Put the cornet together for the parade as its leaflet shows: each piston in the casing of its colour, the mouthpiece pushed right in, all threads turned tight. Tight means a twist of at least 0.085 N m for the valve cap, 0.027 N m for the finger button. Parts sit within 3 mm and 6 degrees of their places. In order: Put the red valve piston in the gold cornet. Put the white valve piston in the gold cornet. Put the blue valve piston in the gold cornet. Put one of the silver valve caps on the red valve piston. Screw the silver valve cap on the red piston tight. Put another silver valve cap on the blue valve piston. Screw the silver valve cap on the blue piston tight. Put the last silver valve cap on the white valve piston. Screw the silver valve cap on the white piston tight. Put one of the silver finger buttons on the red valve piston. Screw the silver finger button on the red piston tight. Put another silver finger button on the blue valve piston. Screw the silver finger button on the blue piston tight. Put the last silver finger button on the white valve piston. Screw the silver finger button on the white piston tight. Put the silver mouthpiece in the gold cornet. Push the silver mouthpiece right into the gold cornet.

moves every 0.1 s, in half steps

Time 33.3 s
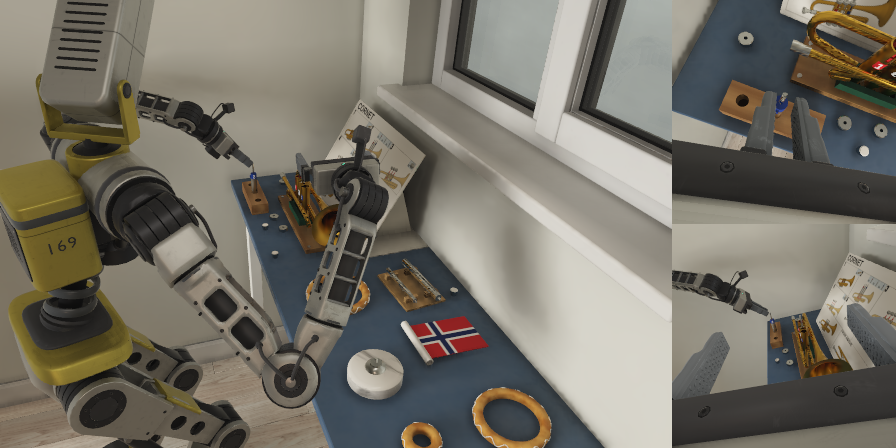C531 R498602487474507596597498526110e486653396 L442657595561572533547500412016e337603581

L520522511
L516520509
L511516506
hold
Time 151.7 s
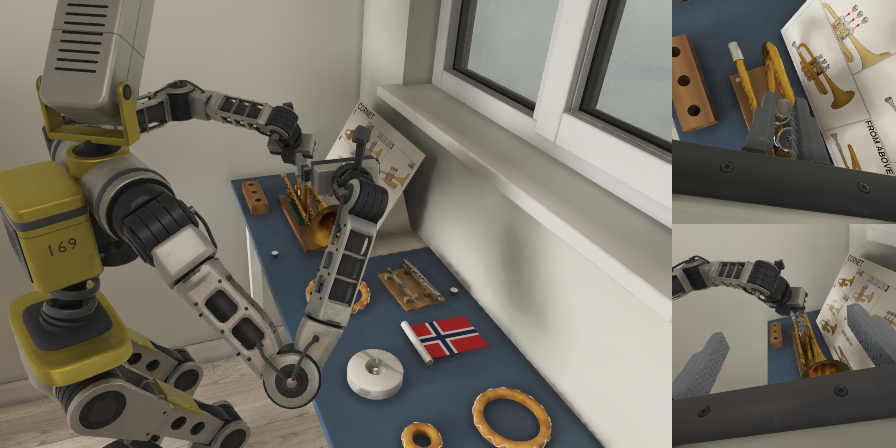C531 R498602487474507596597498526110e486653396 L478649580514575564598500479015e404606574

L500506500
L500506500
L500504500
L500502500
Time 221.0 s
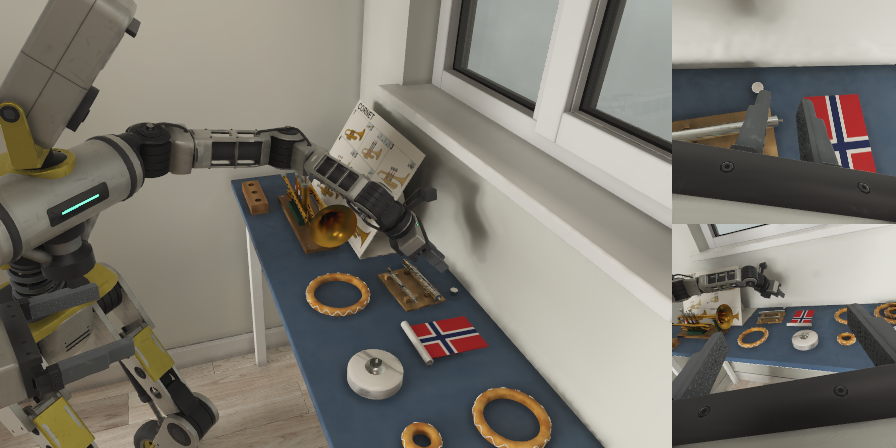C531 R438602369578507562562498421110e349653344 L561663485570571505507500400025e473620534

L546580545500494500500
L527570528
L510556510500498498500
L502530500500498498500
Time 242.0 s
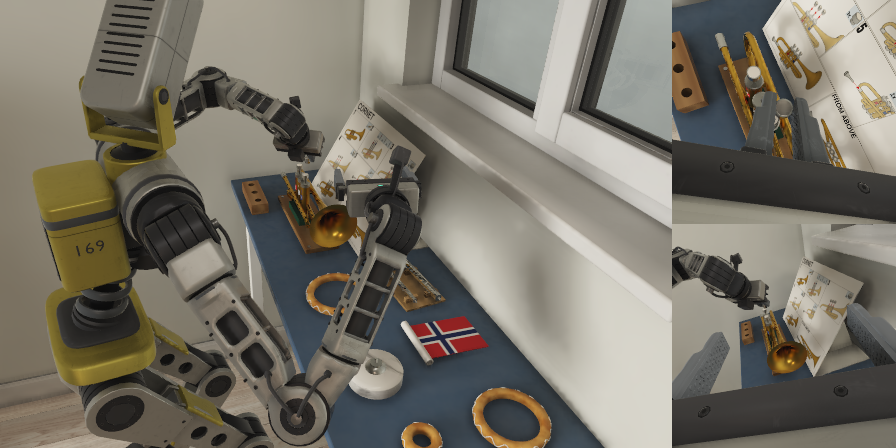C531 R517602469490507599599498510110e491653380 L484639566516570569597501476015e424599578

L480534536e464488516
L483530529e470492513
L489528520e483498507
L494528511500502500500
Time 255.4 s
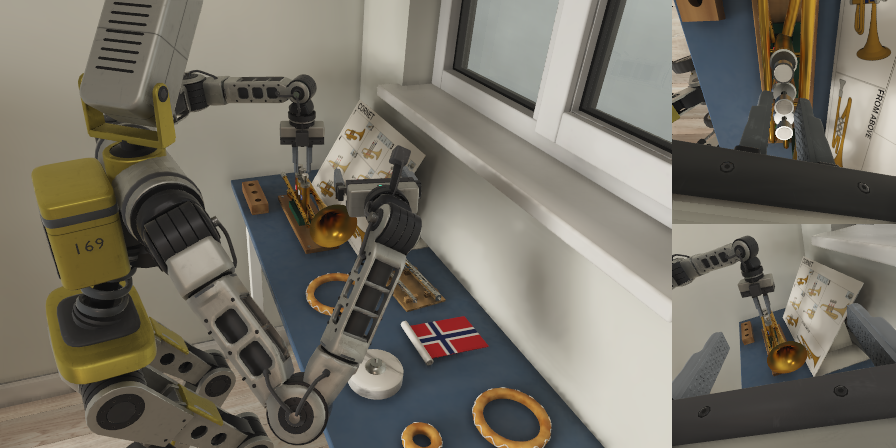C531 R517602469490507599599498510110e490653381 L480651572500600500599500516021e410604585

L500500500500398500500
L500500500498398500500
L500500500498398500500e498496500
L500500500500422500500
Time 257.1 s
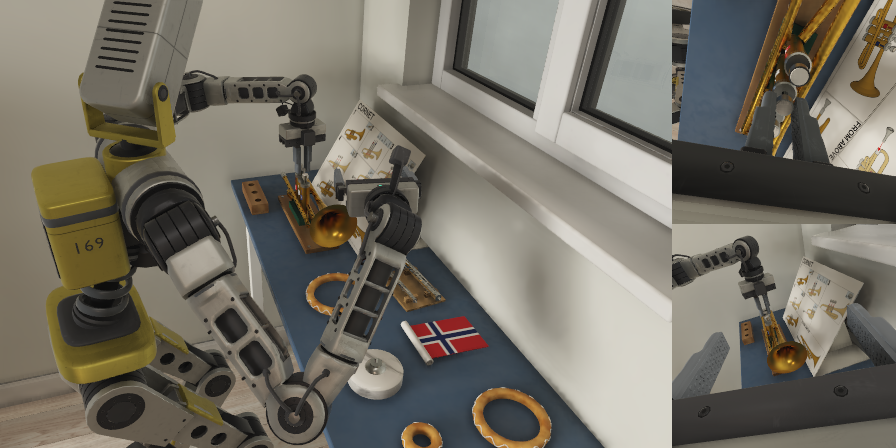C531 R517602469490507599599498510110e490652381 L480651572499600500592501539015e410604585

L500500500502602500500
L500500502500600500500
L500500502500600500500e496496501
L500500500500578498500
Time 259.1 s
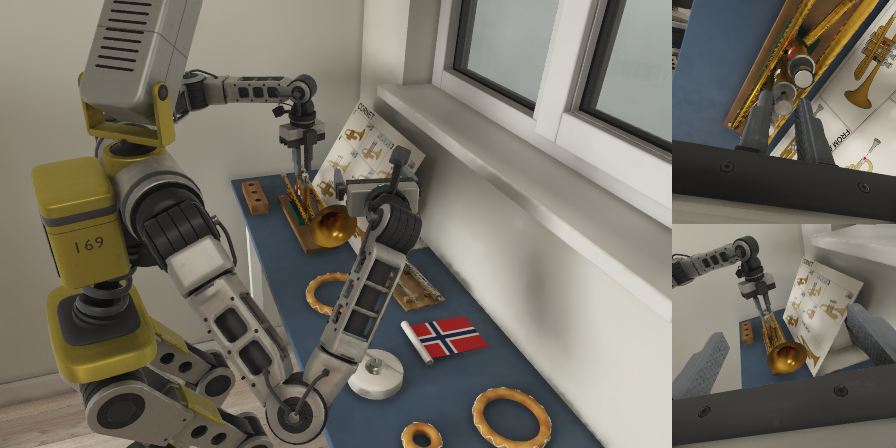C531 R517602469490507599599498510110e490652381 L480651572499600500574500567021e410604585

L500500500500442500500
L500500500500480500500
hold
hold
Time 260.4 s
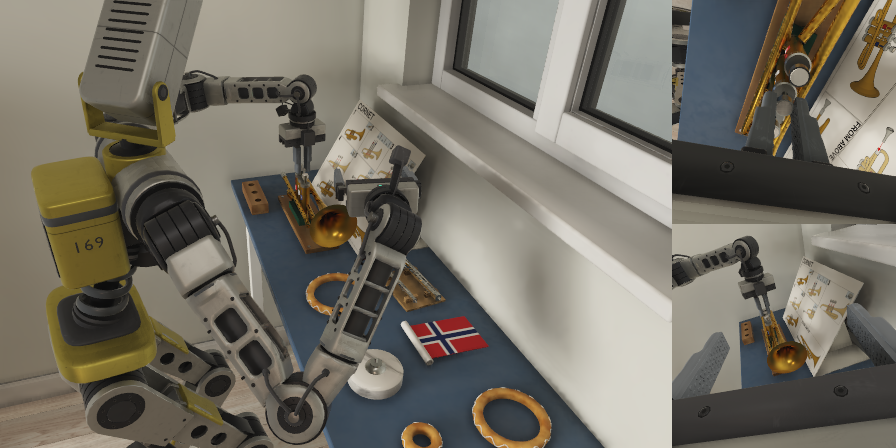C531 R517602469490507599599498510110e490652381 L480651572499600500592501539015e410604585

L500500500500602500500
L500500500500602500500
Re502500500 L500500500500602500500e498494500
L500500500500578500500
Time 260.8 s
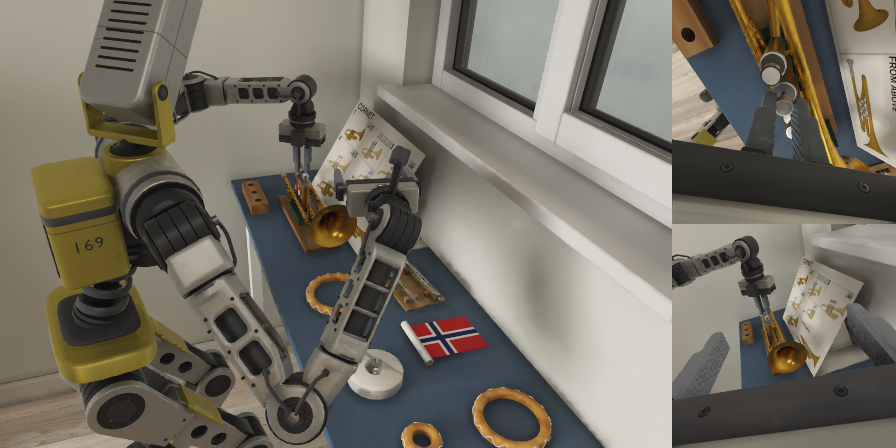C531 R517602469490507599599498510110e490652380 L480651572499600500593501464015e410604585

L500500500500536500500
hold
L500500500500502498500
hold
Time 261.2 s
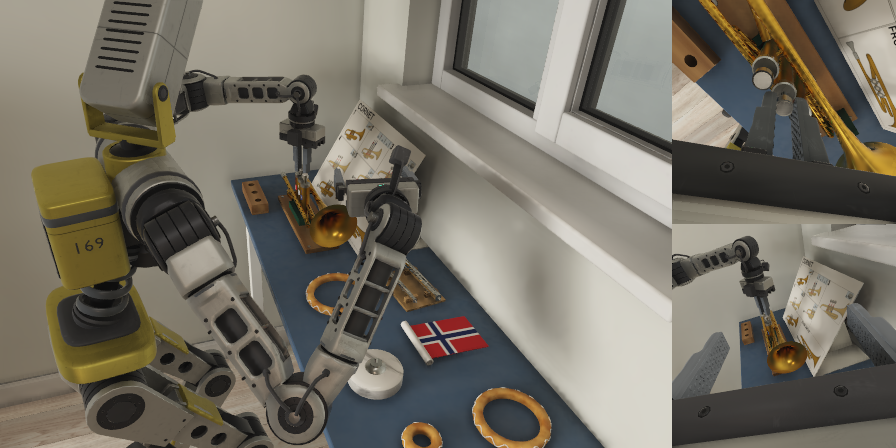C531 R517602469490507599599498510110e490652380 L480651572499600501586501449015e410604585

hold
L502500500500498500510
L500500500500498500507
L500500500
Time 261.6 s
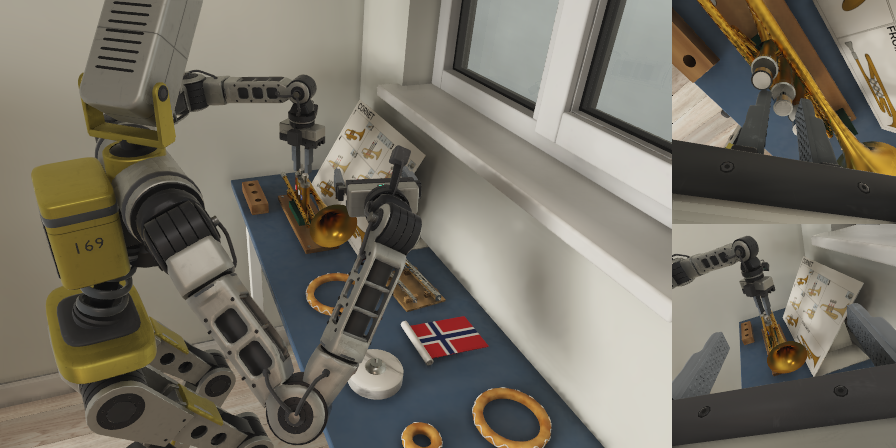C531 R517602469490507599599498510110e490652380 L480651572500600501586500449022e410604585

hold
L500500500500478500500
L500500500500438500500
L500500500500408500500
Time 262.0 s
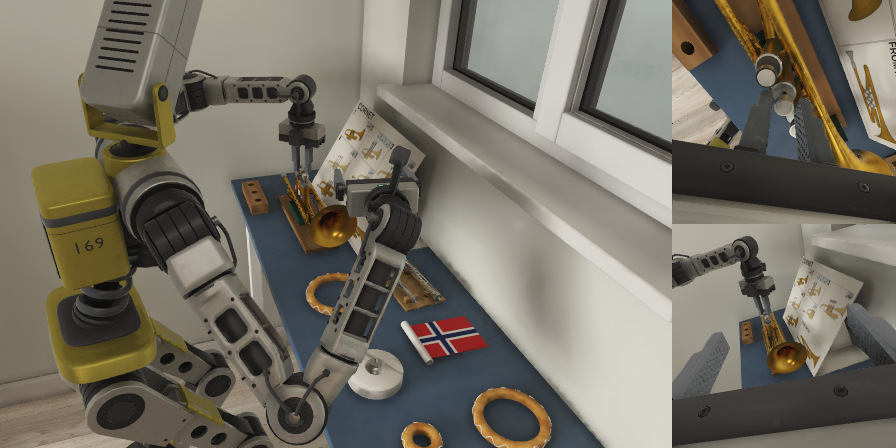C531 R517602469490507599599498510110e490652380 L480651572500600501595500469022e410604585

L500500500500400500500
L500500500500398500500
L500500500500398500500
L500500500498398500500e498496500
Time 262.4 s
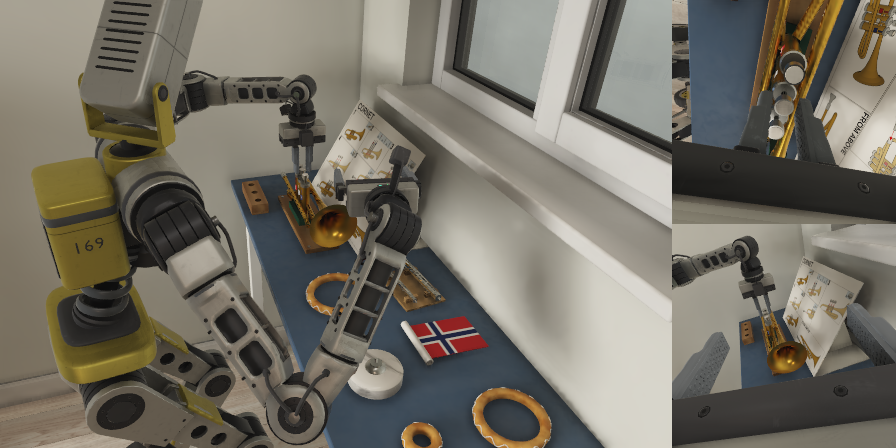C531 R517602469490507599599498510110e490652380 L480651572500600500594500535022e410605585

L500500500498398500500
L500500500500422500500
L500500500500464500500
L500500500
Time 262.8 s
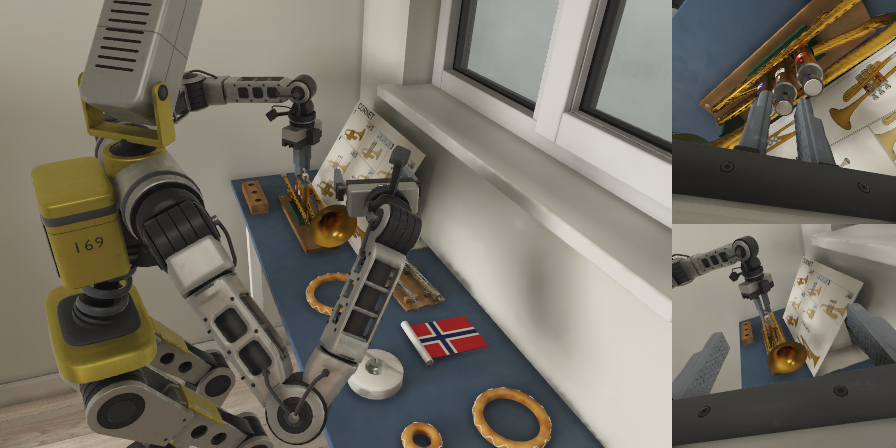C531 R517602469490507599599498510110e490652380 L480652572500600500555500584022e410604585

hold
L500500500500500500500
hold
hold
L500500500500500500478
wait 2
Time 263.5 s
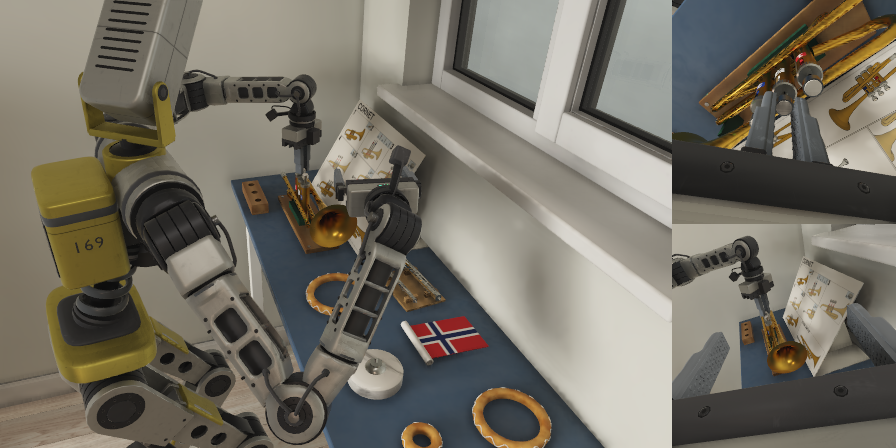C531 R517602469490507599599498510110e490652380 L480651572500600500554500584015e410604585

hold
L500500500500524500500
L500500500500564500500
L500500500500592500500
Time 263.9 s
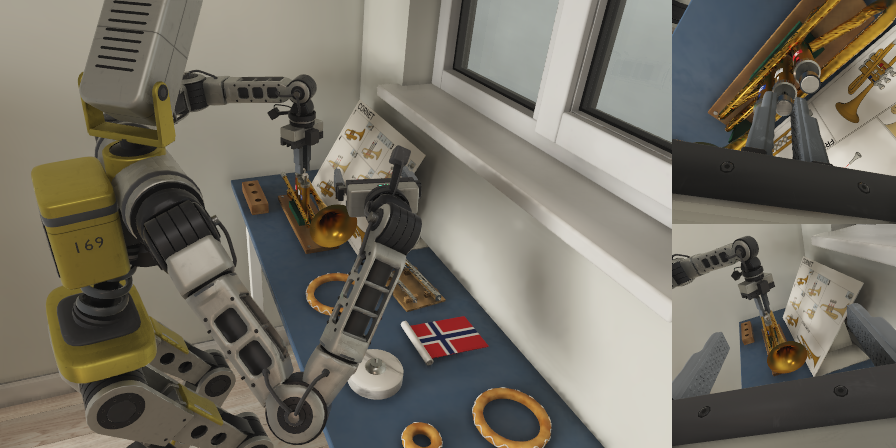C531 R517602469490507599599498510110e490652380 L480651572500600500571500570015e410604585

L500500500500600500500
L500500500500600500500
L500500500500600500500
Re502500500 L500500500500602500500e500494500
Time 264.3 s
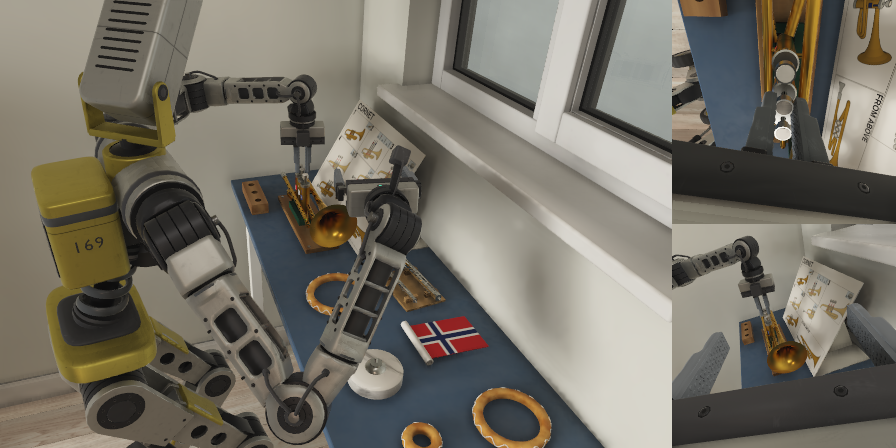C531 R517602469490507599599498510110e490652380 L480651572499600500600501502015e410605585

L500500500500602500500
L500500500500578500500
L500500500500538498500
hold
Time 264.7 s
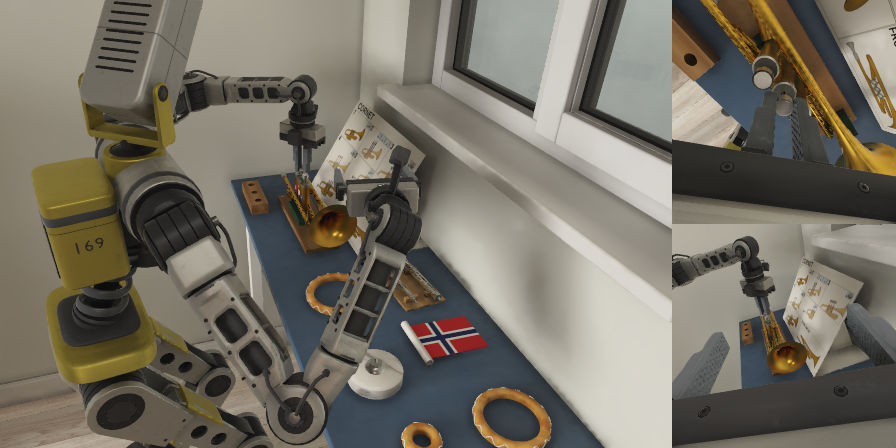C531 R517602469490507599599498510110e490652380 L480652572500600500586501449015e410604585

hold
hold
L500500500500500500510
L500500500500500500507
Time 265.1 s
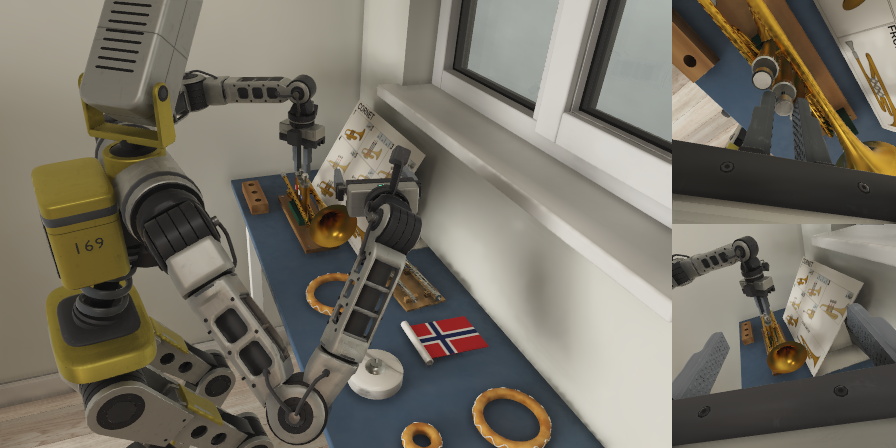C531 R517602469490507599599498510110e490652380 L480651572500600500586500449025e410604585

L500500500500492500500
L500500500500456500500
L500500500500420500500
L500500500500402500500
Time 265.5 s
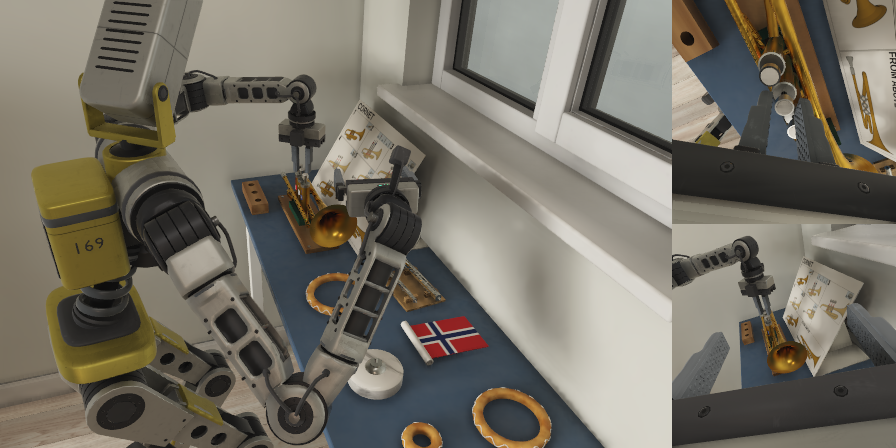C531 R517602469490507599599498510110e490652380 L480651572500600500598500478022e410604585

L500500500500400500500
L500500500500398500500
L500500500500398500500
L500500500500398500500e500494500
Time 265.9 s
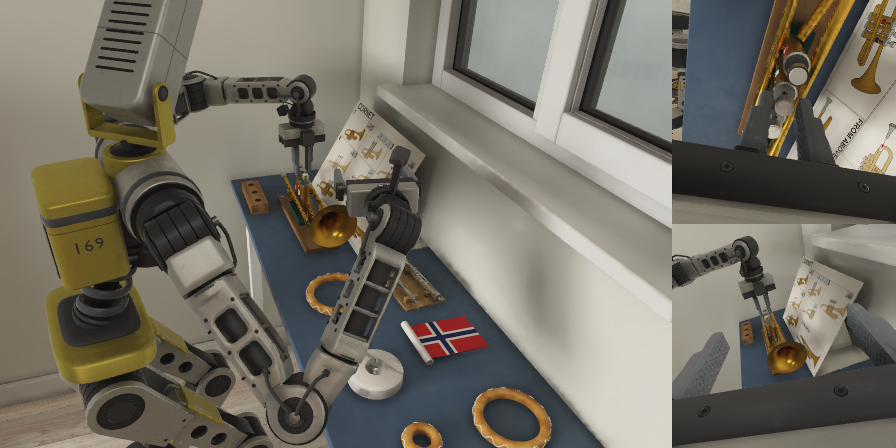C531 R517602469490507599599498510110e490652380 L480651572500600500585500552022e410605585

L500500500500406500500
L500500500500442500500
hold
hold
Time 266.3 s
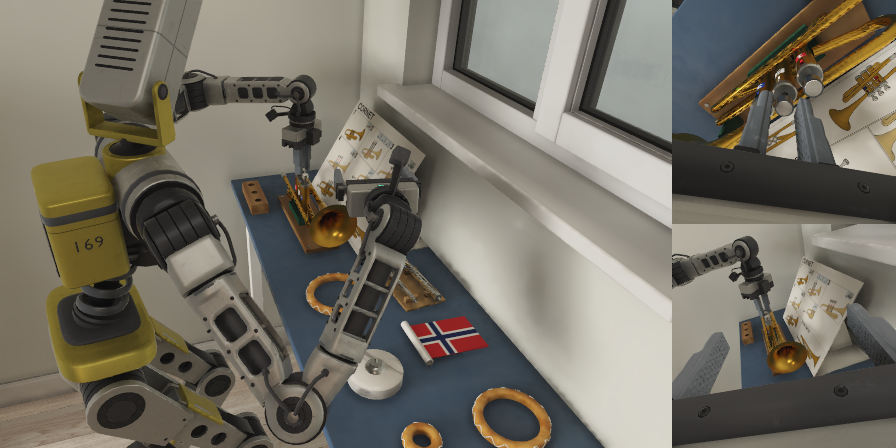C531 R517602469490507599599498510110e489652380 L480652572500600500554500584022e410604585

L500500500500500500500
hold
L500500500500500500478
hold
hold
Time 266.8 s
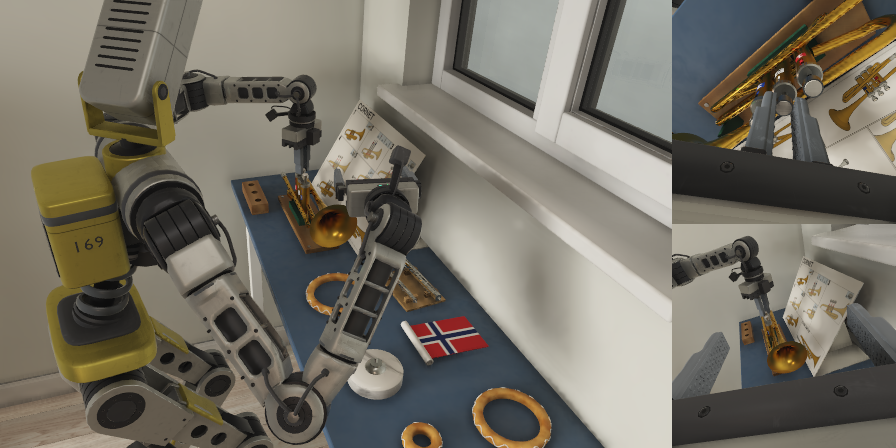C531 R517602469490507599599498510110e490652380 L480652572500600500554500584015e410604585

hold
L500500500500506500500
L500500500500542500500
L500500500500582500500
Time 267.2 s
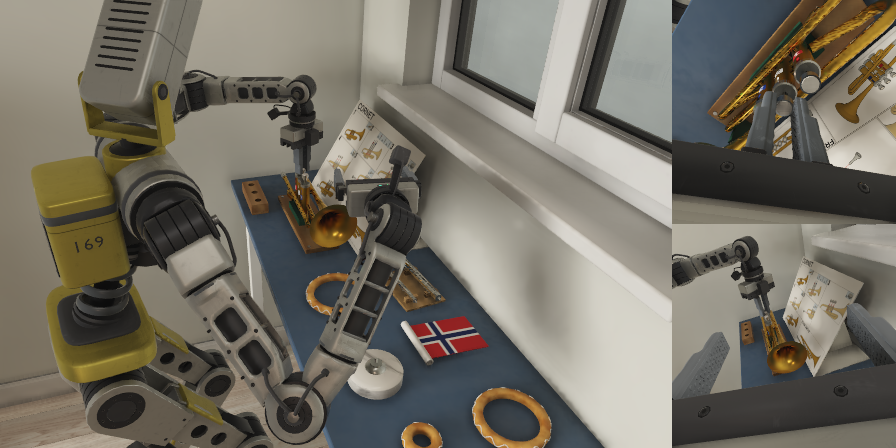C531 R517602469490507599599498510110e490652380 L480652572500600500571500570015e410604585

L500500500500598500500
L500500500500600500500
L500500500500602500500
L500500500500602500500
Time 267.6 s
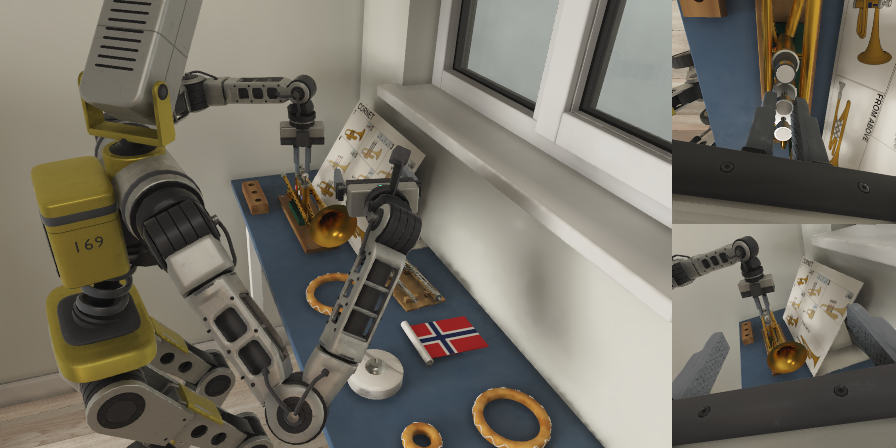C531 R517602469490507599599498510110e490652380 L480652572500600500600500501015e410605585

L502500500500600500500
Re502500500 L502500500500594500500e500494500
L500500500500560500500
hold
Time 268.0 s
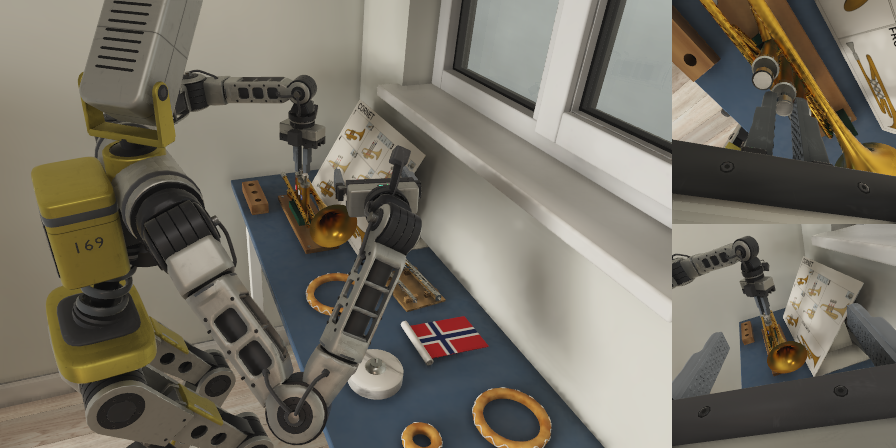C531 R517602469490507599599498510110e490652380 L480652572499600501586501449015e410604585

hold
hold
L500500500500500500510
L500500500500500500507
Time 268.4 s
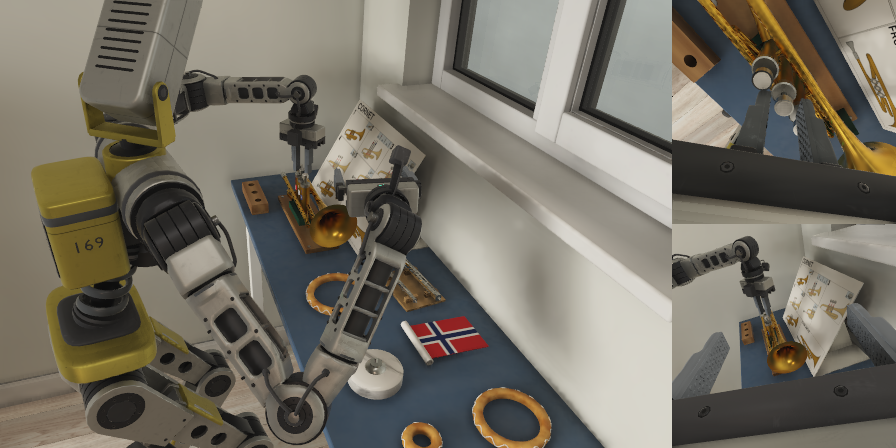C531 R517602469490507599599498510110e490652380 L480652572499600501586501449025e410604585

hold
hold
L500500500500478500500
L500500500500436500500
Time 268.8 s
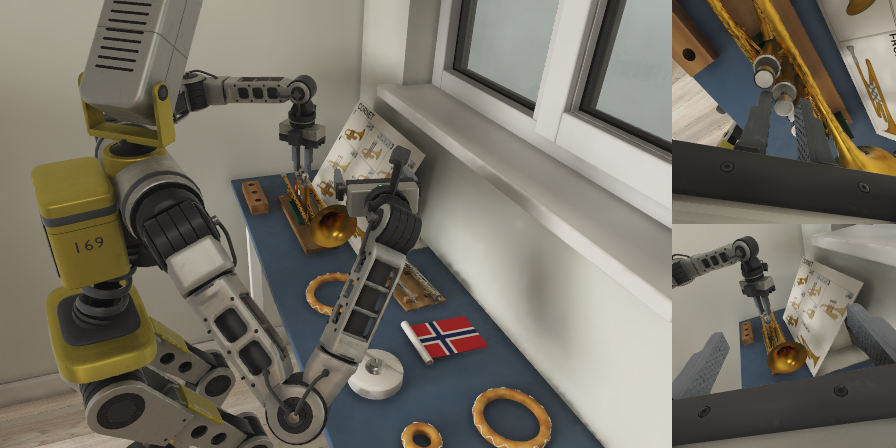C531 R517602469490507599599498510110e490652380 L480652572499600500592501461022e410604585

L500500500500408500500
L500500500500400500500
L500500500500398500500
L500500500500398500500
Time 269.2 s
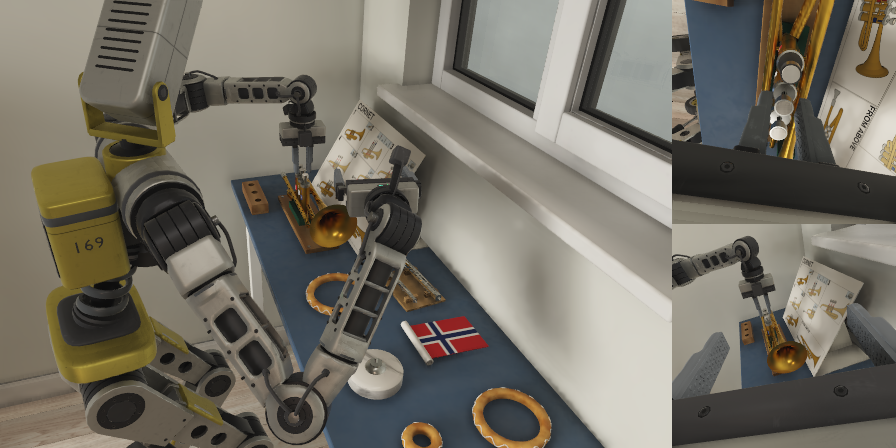C531 R517602469490507599599498510110e490652380 L480652572499600500594501535022e410604585

L500500500500398500500
L500500500500400500500e498496500
L500500500500422500500
L500500500500462500500
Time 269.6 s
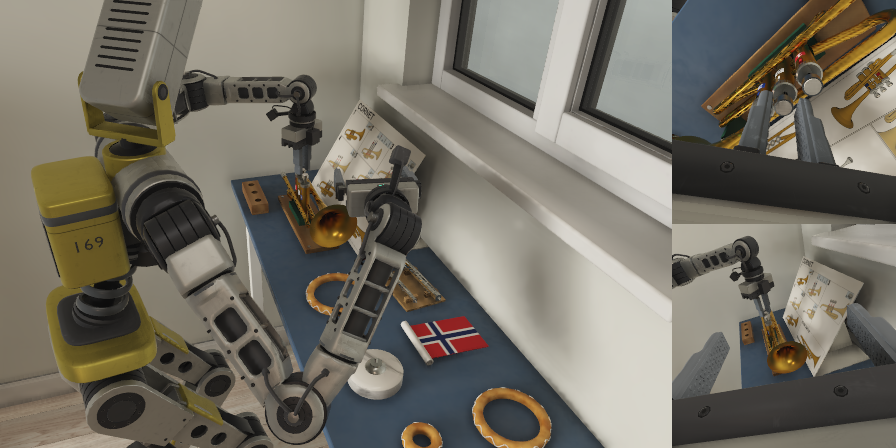C531 R517602469490507599599498510110e490652380 L480652572500600500555500584022e410604585

hold
hold
L500500500500500500478
hold
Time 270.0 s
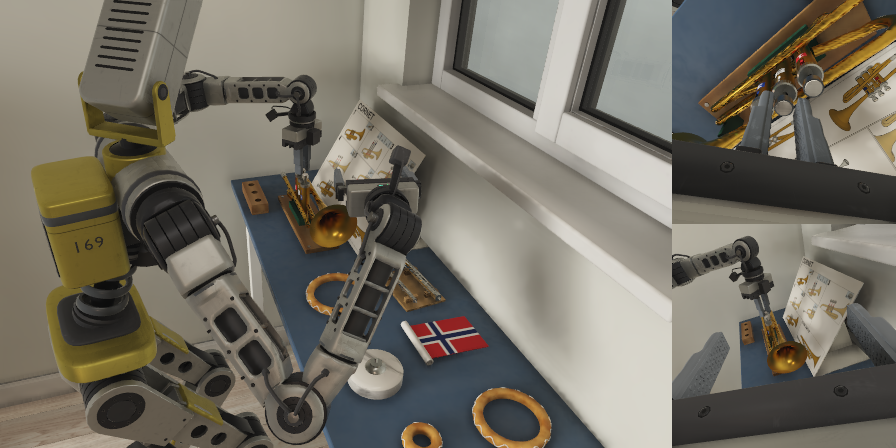C531 R517602469490507599599498510110e490652380 L480652572500600500554500584016e410604585

hold
hold
L500500500500508500500
L500500500500544500500
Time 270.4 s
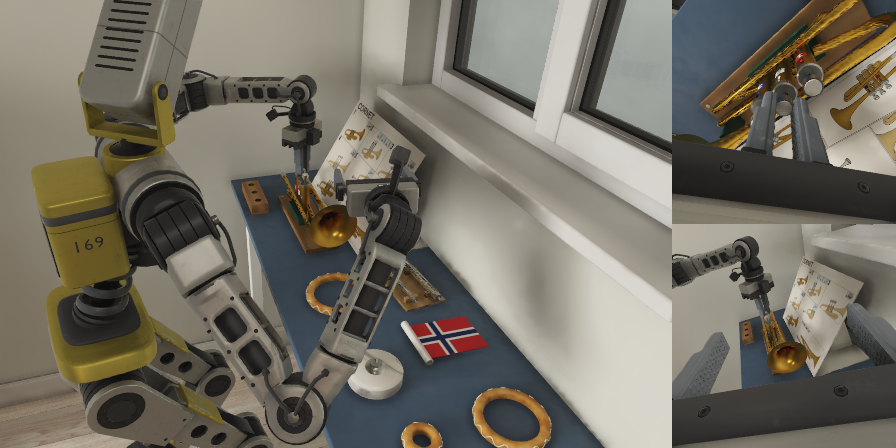C531 R517602469490507599599498510110e490652380 L480652572500600500559500581015e410604585

L500500500500580500500
L500500500500598500500
L500500500500602500500
L500500500500602500500
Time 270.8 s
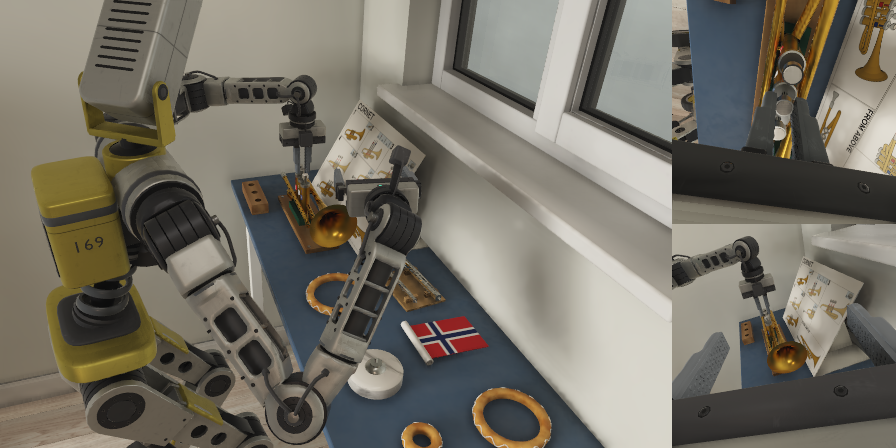C531 R517602469490507599599498510110e490652380 L480652572499600500598501520015e410605585

L500500500500600500500
Re502500500 L500500500500600500500e498494500
L500500500500594500500
L500500500500560498500
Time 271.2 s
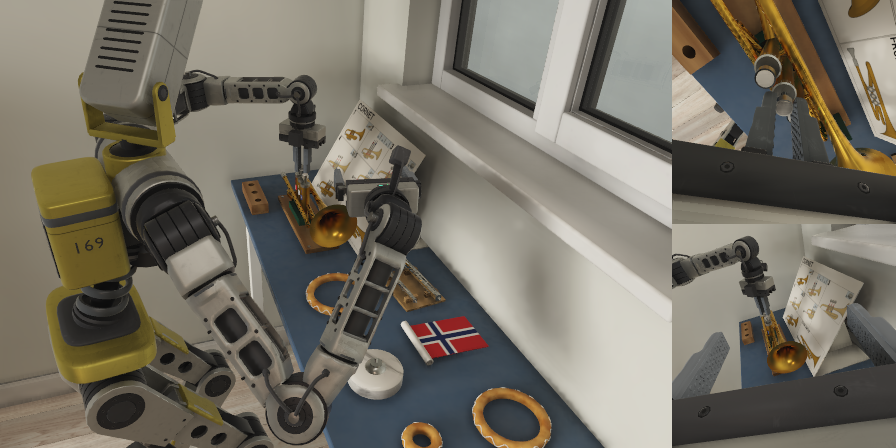C531 R517602469490507599599498510110e490652380 L480652572499600501588501452015e410604585

hold
L500500500500502500500
hold
L500500500500500500510
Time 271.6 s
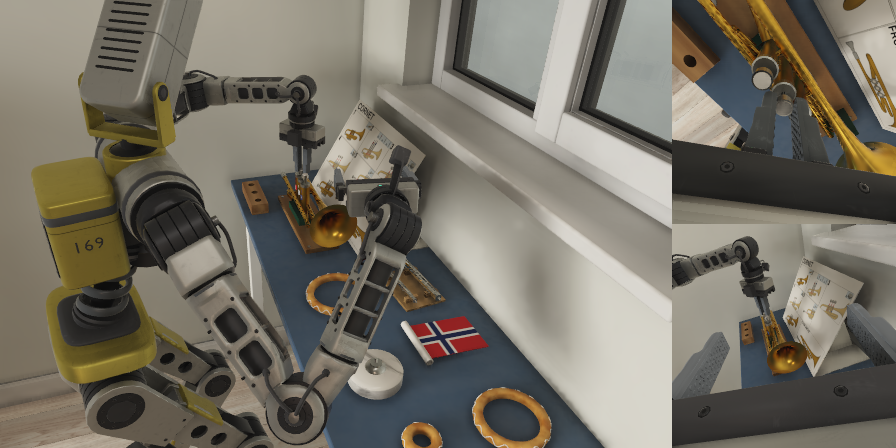C531 R517602469490507599599498510110e490652380 L480652572500600501586501449015e410604585

L500500500500500500507
hold
hold
L500500502500492500500
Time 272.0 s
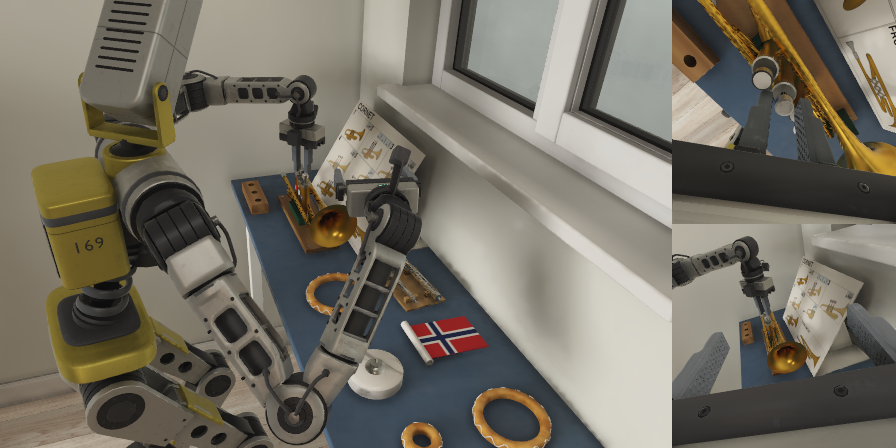C531 R517602469490507599599498510110e490652380 L480652572500600501586501450022e410604585

L500500500500458500500
L500500500500420500500
L500500500500402500500
L500500500500398500500
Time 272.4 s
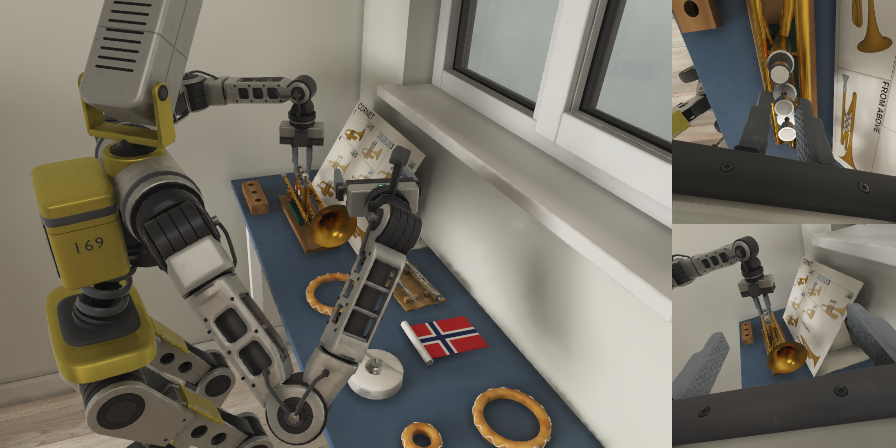C531 R517602469490507599599498510110e490652380 L480652572500600500600500507022e410604585

L500500500500398500500
L500500500500400500500
L500500500500400500500e498494500
L500500500500406500500
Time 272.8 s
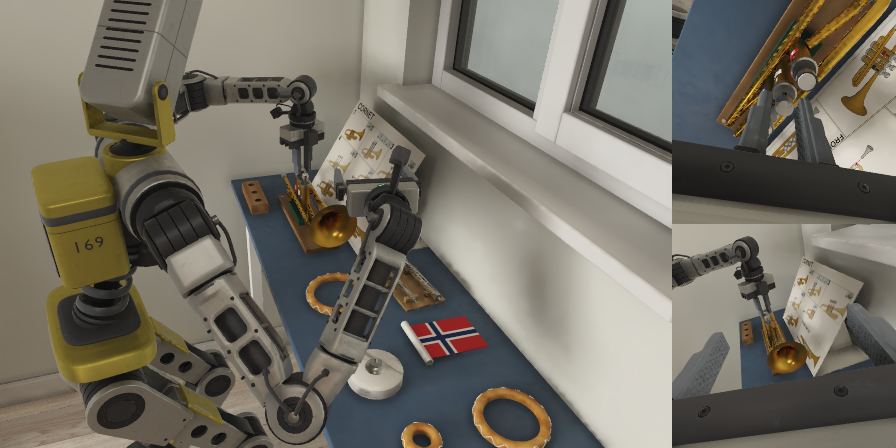C531 R517602469490507599599498510110e490652380 L480652572500600500568500573022e410604585

L500500500500440500500
hold
hold
hold
L500500500500500500478
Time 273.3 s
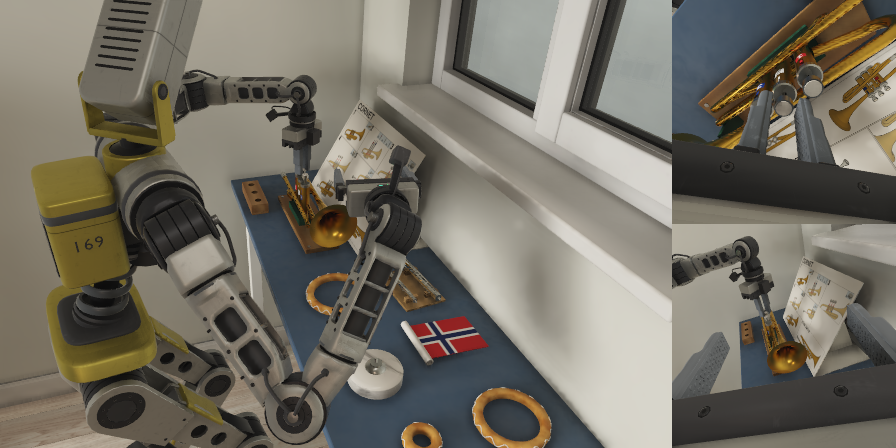C531 R517602469490507599599498510110e489652380 L480652572500600500554500584022e410604585

hold
hold
hold
L500500500500524500500
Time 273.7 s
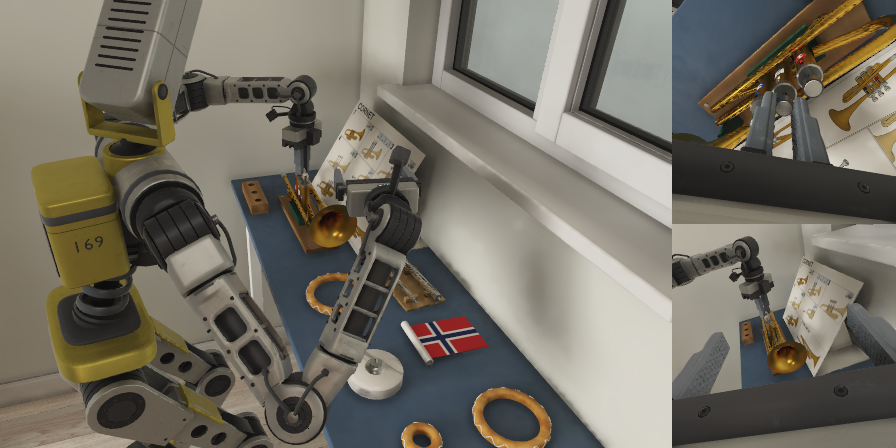C531 R517602469490507599599498510110e489652380 L480652572500600500554500584015e410604585

L500500500500564500500
L500500500500592500500
L500500500500600500500
L500500500500600500500
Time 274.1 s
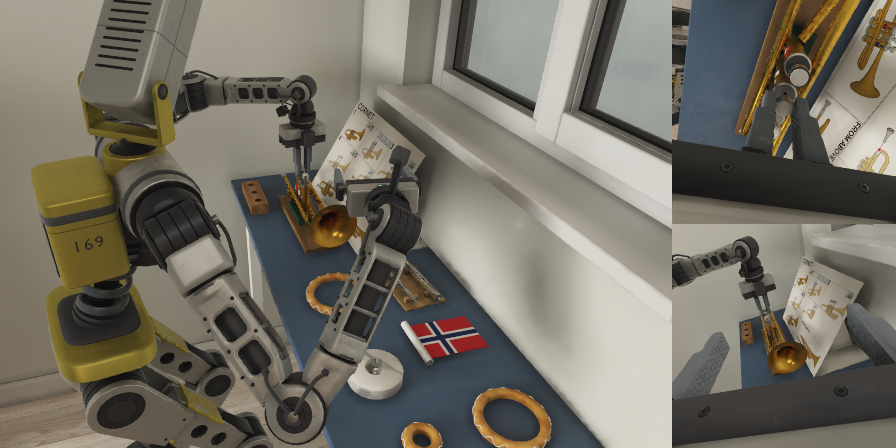C531 R517602469490507599599498510110e489652380 L480652572499600500592500539015e410604585

L500500500500600500500
L500500500500602500500
L500500500500602500500
L500500500500578500500
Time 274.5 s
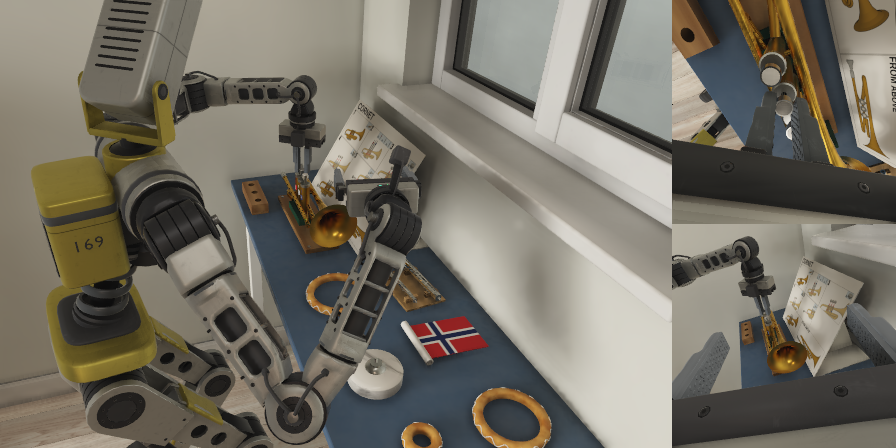C531 R517602469490507599599498510110e489652380 L480652572499600501593501464015e410605585

L500500500500538500500
hold
hold
L500500500500500498510
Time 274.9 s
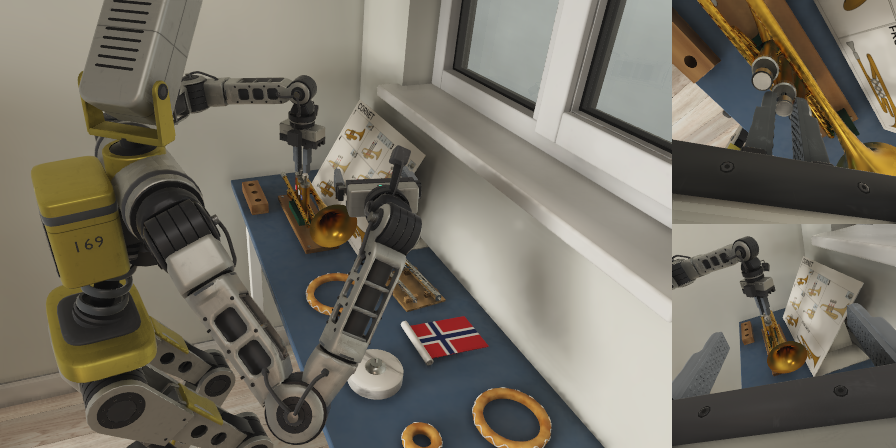C531 R517602469490507599599498510110e489652380 L480652572499600501586501449015e410605585

L500500500500500498506
hold
hold
L500500500500492500500
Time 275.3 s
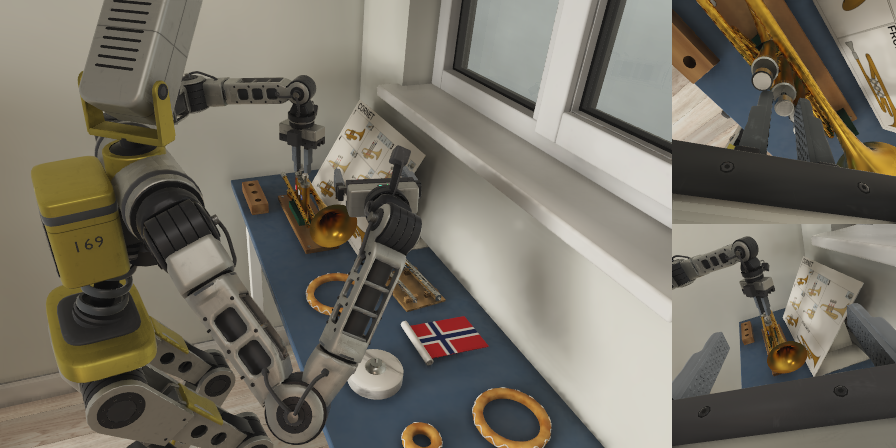C531 R517602469490507599599498510110e489652380 L480652572500600501586500449021e410605585

Re502500500 L500500500500456500500e502492500
L500500500500420500500
L500498500500402500500
L500498500498398500500
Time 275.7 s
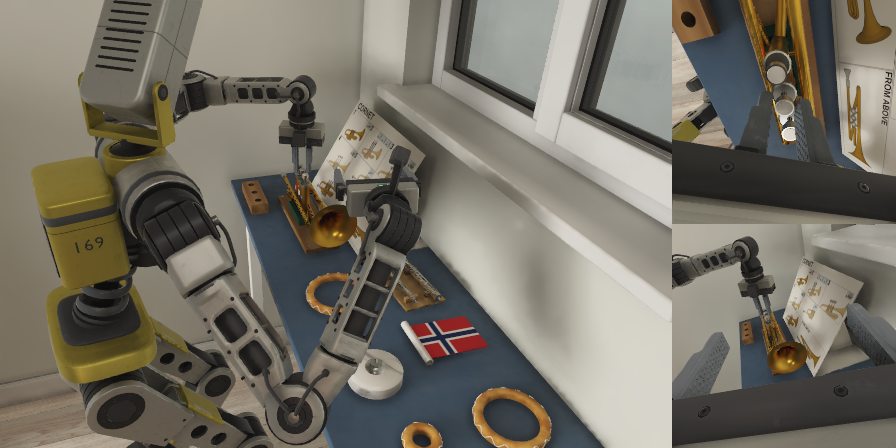C531 R517602469490507599599498510110e490652380 L480652572500600501600500497021e410604585

L500500500498398500500
L500500500500400500500
L500500500500400500500
L500500500500406500500e498496500
